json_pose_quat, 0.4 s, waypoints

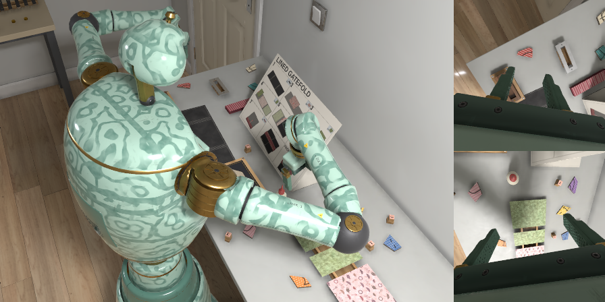R 391 -241 251, 20 0 -98, 98 -5 20, 110. L 495 523 203, 30 19 -94, 59 -81 2, 49. Base. Camera -348 -769 1270, 45 53 -73, 77 -64 1
{"right": {"position": [0.391, -0.241, 0.251], "rotation": [0.070, 0.719, 0.687, 0.074], "gripper": 0.110}, "left": {"position": [0.495, 0.523, 0.203], "rotation": [0.044, -0.935, -0.307, -0.172], "gripper": 0.049}, "base": [0.000, 0.000, 0.000]}

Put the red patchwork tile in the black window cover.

{"right": {"position": [0.391, -0.241, 0.144], "rotation": [0.065, 0.720, 0.687, 0.072]}, "left": {"position": [0.495, 0.523, 0.096], "rotation": [0.044, -0.935, -0.308, -0.172]}}
